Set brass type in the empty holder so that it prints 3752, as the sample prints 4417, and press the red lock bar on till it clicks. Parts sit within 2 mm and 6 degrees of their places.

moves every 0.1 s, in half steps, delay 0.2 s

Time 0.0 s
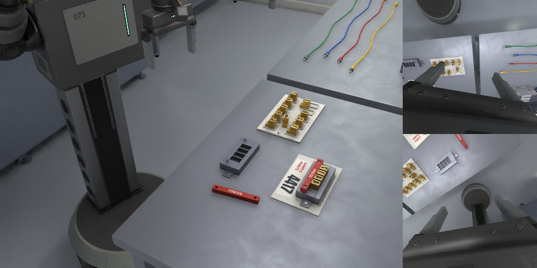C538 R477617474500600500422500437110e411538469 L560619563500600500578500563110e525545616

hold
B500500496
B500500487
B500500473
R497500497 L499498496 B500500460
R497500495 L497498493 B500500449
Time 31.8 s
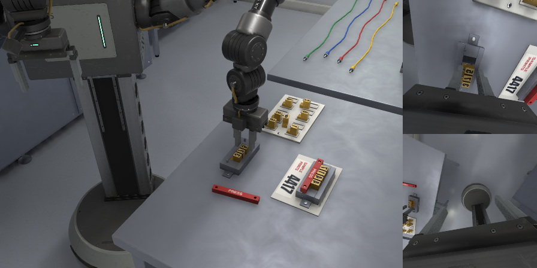C538 R412617446500600500400500495110e355538482 L523681470500600500585499447031e547572511

L568476572
L573492577e532526607
L575500578e522522603
L573502577502500498500e510508594
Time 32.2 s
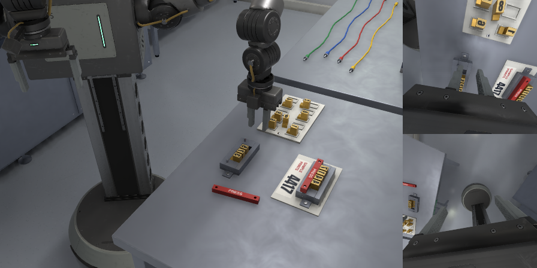C538 R412617447500600500400500495110e355538482 L536675483500600499585500447031e555575534

L573500577e497490581
L575498578e487472571
L577498578
L577500580
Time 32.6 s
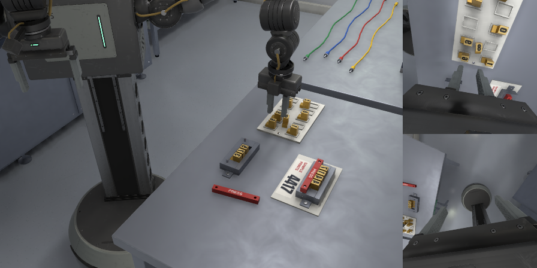C538 R412617446500600500400500495110e355538482 L551675498500600500584500446031e555574551

L575502578
L572502573
L569506570
L555516559
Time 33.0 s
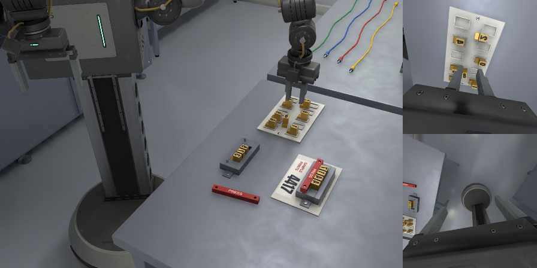C538 R412617447500600500400500495110e355538481 L567676514500600500585500447031e551569562

L542524544
L524526524
L508522508
L500512500
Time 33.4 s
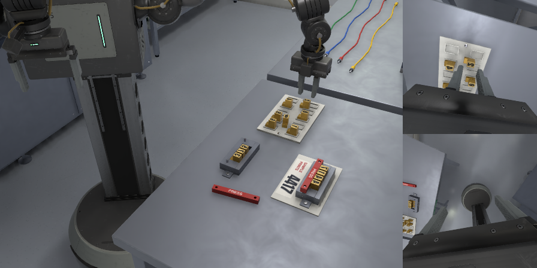C538 R412617447500600500400500495110e355538481 L576680524500600500585500447031e551570565

hold
hold
hold
hold
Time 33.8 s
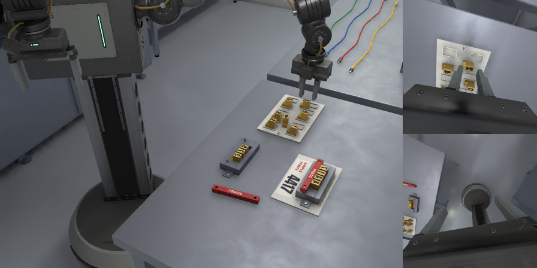C538 R412617447500600500400500495110e355538481 L576681524500600500585500447031e552571565

L500512498
L500524498
L500532500
L500528500
L500516500
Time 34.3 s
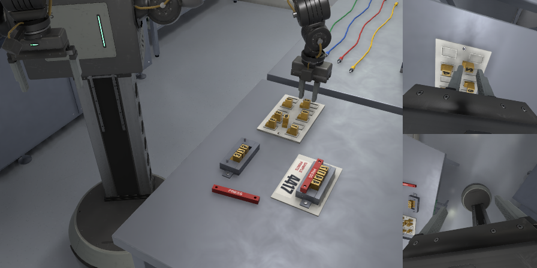C538 R412617447500600500400500495110e355538481 L576685524500600500585500447031e553574564

hold
hold
L498498500
hold
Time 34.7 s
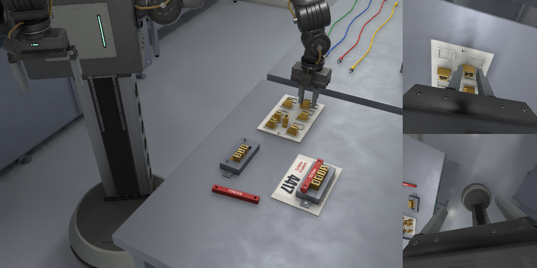C538 R412617447500600500400500495110e355538481 L576688524500600500585500447031e554575563

hold
L500500500500502500469
hold
hold
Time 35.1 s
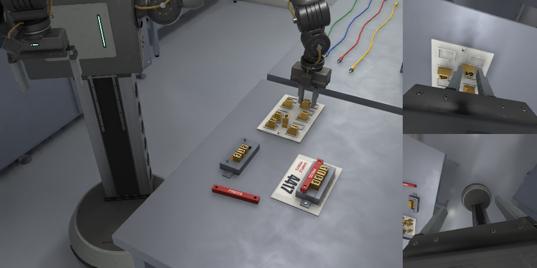C538 R412617447500600500400500495110e355538481 L576688524500600500584500446021e554575563

hold
L500498500
L500488500
L500474500
L498460502
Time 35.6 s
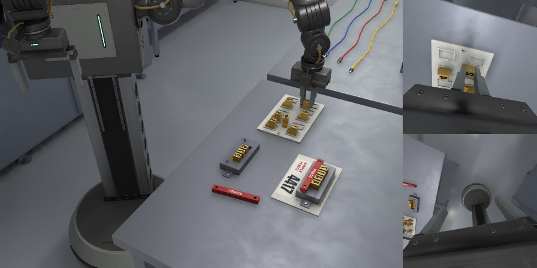C538 R412617447500600500400500495110e355538481 L576688523500600500584500446019e554574563

L495448497
L476442478
L456446456
L436464437
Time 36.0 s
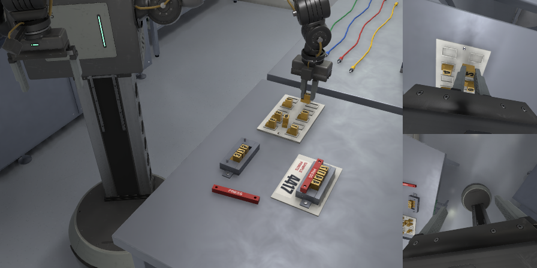C538 R412617447500600500400500495110e355538481 L575677522501600500584499446019e550568565

L424482426
L419494421
L419498419
L419500419500500502500
